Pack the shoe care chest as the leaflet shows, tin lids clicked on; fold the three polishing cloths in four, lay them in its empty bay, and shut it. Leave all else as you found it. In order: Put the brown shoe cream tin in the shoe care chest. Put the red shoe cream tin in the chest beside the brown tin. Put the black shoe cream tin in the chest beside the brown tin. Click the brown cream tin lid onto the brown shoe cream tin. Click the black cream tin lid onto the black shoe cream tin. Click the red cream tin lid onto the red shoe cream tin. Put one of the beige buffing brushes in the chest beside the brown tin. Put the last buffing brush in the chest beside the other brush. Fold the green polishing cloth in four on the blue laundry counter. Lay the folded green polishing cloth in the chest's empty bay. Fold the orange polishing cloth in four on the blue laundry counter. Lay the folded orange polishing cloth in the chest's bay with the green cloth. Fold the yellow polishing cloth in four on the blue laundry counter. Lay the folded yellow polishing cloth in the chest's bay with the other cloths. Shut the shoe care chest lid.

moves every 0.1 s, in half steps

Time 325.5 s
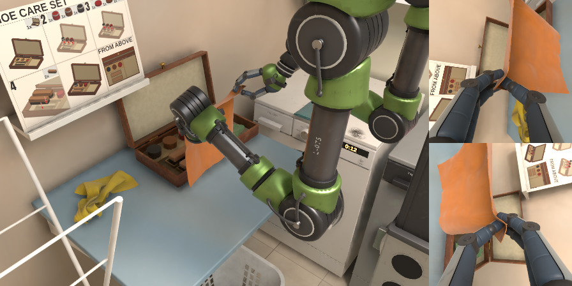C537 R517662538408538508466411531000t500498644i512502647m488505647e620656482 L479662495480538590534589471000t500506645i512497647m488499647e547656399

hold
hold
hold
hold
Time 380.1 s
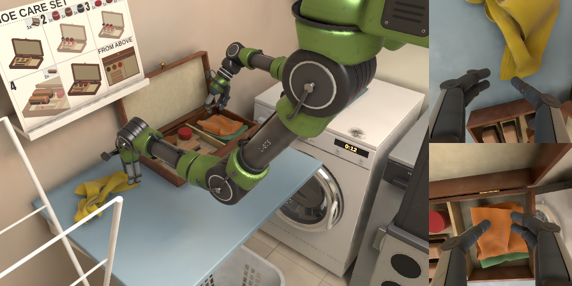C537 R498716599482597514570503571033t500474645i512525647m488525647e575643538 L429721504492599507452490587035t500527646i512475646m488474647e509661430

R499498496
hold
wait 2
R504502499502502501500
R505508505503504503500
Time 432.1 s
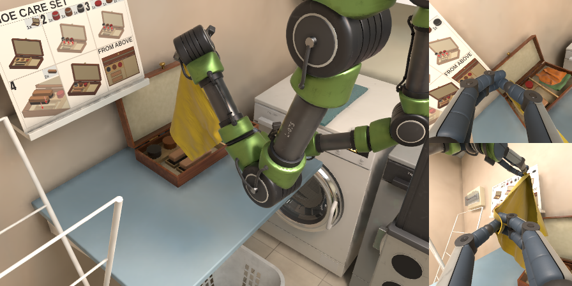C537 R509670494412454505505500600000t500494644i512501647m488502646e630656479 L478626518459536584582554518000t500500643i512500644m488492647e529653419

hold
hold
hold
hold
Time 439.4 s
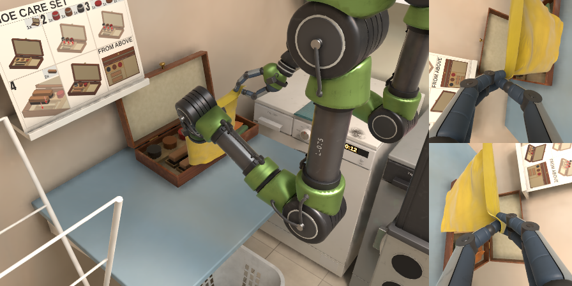C537 R518662539408538508466411530000t500497643i512501647m488502646e619656483 L479662495470538588538589475000t500499643i512500644m488492647e549656397

L508498500498458500500
L509498502500456500500
L509498502500454502500
L509498502500454502500m500524487
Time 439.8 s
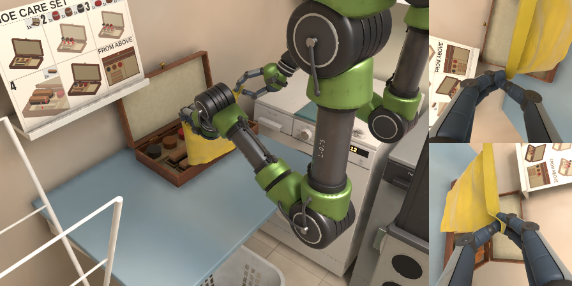C537 R518662539408538508466411530000t500497643i512501647m488502646e619656483 L480662495450538578543589483000t500499643i512500644m488492646e552656393

L509498502500454500500
L507498503500456500500
L507498503500456500500
L507498503500456500500
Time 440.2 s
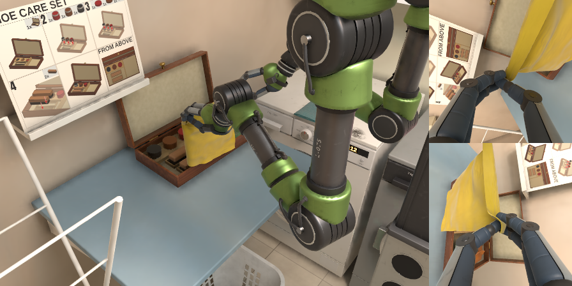C537 R518662539408538508466411530000t500497643i512501647m488502646e619656483 L480662496433538563545589494000t500499643i512500644m488493646e551656392

L507498504500456500500
L507498503500456500500
L507498503502460501500
L505496503502466501500
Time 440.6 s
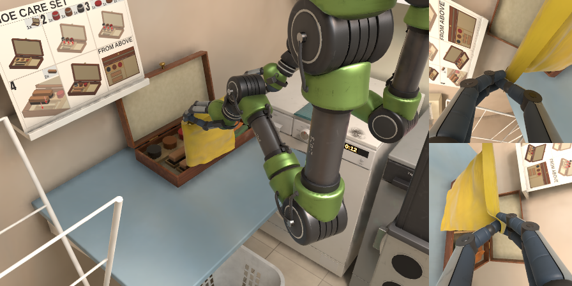C537 R518662539408538508466411530000t500497643i512501647m488502646e619656483 L481662496420538546545589505000t500499643i512500644m488493646e548656395

L504498501500474500500
L504498499500482500500
L501500498500488500500
hold
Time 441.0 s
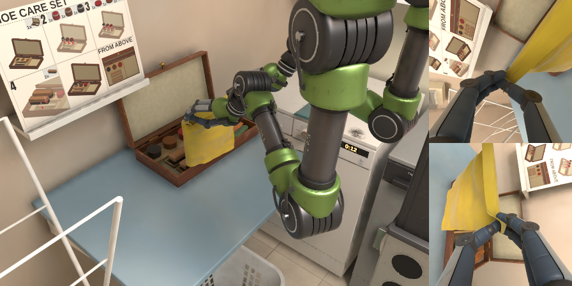C537 R518662539408538508466411530000t500497643i512501647m488502646e619656483 L482662497415538536544589511000t500499643i512500644m488493646e547656398

hold
hold
R501496498 L501500496502500500500
R501492498 L501502496505502497500
R501482498502500501500 L503506495513506495500
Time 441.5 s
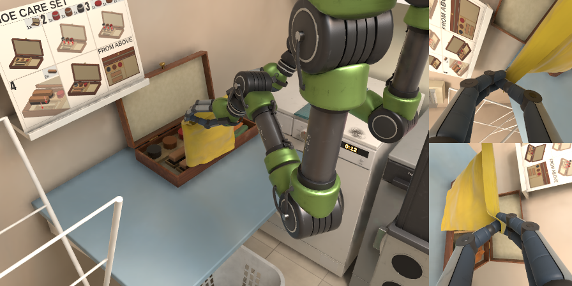C537 R518661539408538508466411530000t500497643i512501647m488502646e619656483 L482662497415538536544589511000t500499643i512500644m488493646e547656398

R501474498503502503500 L505510497522510491500
R501466496505502503500 L507514496528514489500
R501462494503502503500 L507514496532516488500
R499458494505502503500 L510516498536518487500
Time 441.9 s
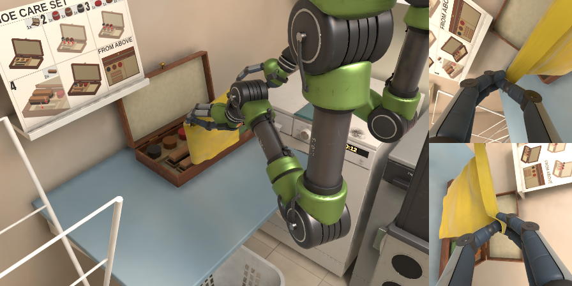C537 R518657539407537509467410529000t500497643i512501647m488502646e619656483 L482664497420536547550584520000t500499643i512500644m488493646e550656391

R499458496505502503500 L510516500538520487500
R497458497505502505500 L511516502539520484500
R499458494505502505500 L513516501538520485500
R496458493 L513516503538520485500
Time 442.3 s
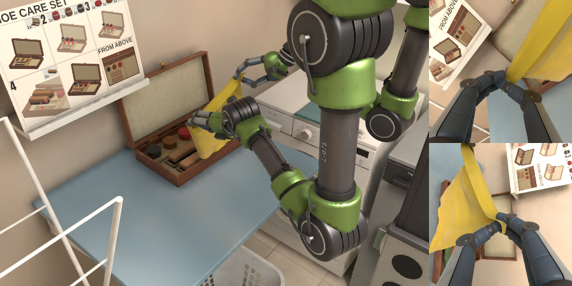C537 R517650539407534512470409527000t500497643i512501647m488502646e618656484 L484667498429531563560574531000t500498642i512501644m488493646e555654384

R496458491505502503500 L515516505538520487500
R496460491505502503500 L514514505538520487500
R493460489505502505500 L514514505538520487500
R493462489505502505500 L514514507538520487500
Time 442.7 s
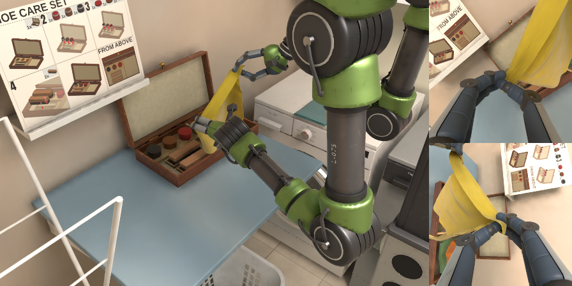C537 R516643538406532514472407525000t500497643i512501647m488501646e616656486 L487669499439521577569562538000t500497642i512501644m488493646e560653381

R493460489505502505500 L516514508538520487500t500478484
R495464489503504503500 L517512510538520487500
R493464487503504503500 L517510510538520487500
R492466485505502503500 L517510510536520487500
